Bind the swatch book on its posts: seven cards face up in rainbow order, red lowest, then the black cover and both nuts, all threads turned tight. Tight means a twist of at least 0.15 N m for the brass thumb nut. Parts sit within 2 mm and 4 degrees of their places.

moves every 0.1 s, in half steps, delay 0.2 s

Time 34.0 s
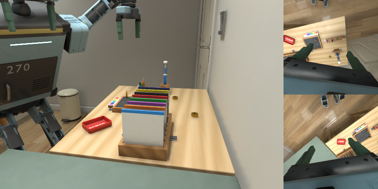C519 R420504404500600499559501581110e359469363 L486516484500600500558500581110e461462556

hold
B504498502
B513494509
B526489518
B538484525
B547480530
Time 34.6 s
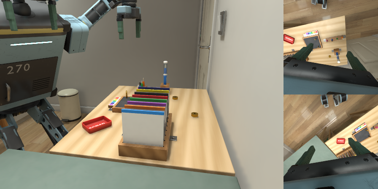C519 R425503402500600499557501582110e365469358 L489515483500600500556500583110e462462554

B553478534
B555478536
B554479536
B549480533
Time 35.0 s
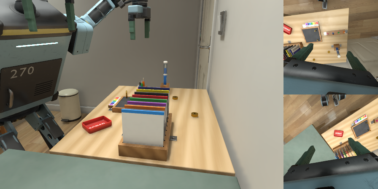C519 R447504388500600499548501588110e392469339 L502516476500600500548500588110e468462544

B541483527
B530487520
B518493512
hold
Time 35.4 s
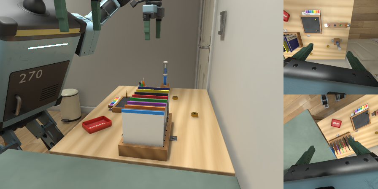C519 R467504380500600499540501592110e415469326 L514516471500600500540500592110e473462537

hold
hold
hold
hold
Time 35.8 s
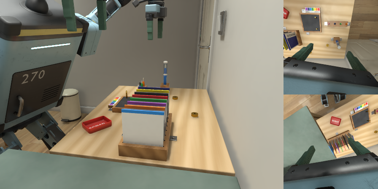C519 R467503380500600499540501592110e417469326 L514516472500600500539500592110e474462537

hold
hold
hold
hold
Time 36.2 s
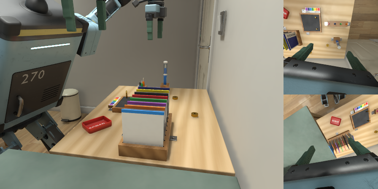C519 R468504380500600499540501592110e417469326 L515516472500600500539500592110e474462537

hold
hold
L500500503
L502498507499500499500
L503498511499498499500
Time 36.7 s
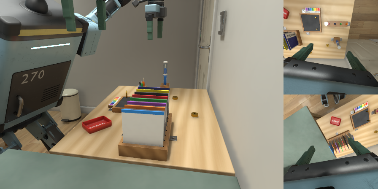C519 R468504380500600499540501592110e417469326 L515516472500600500539500592110e474463537

L504498515499498499500e489498511
L506498520497498497500e483496514
L505496524496498496500e482498519
L505496527496498496500e481502523
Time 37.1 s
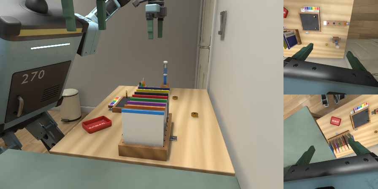C519 R468504380500600499540501592110e417469326 L516515475502600498538501592110e472462540

L508496530494496497500e479504524
L506498534494496497500e476506527
L506498537493498496500e474506530
L505500538493498496500e472508532
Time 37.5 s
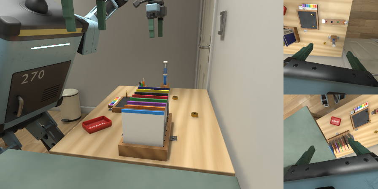C519 R468504380500600499540501592110e417469326 L517515482504600494536504593110e467463545

L505502538491498494500e472512534
L505504538491498494500e471516536
L502506538490498496500e471520536
L501508537487498496500e471524536
